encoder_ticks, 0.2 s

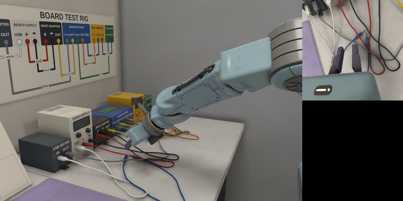R joints -65 61 -68 111 -61 -31 -53, 642 157 82, 70 -10 -71, -13 -99 0, 22. Torso joints 461. Base. Camera 279 797 393, 42 -88 -24, -90 -43 0
1311,2738,1273,3307,1359,1698,1444,22,461,0,0,2048

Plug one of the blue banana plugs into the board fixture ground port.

1286,2736,1245,3393,1445,1669,1378,22,461,0,0,2048
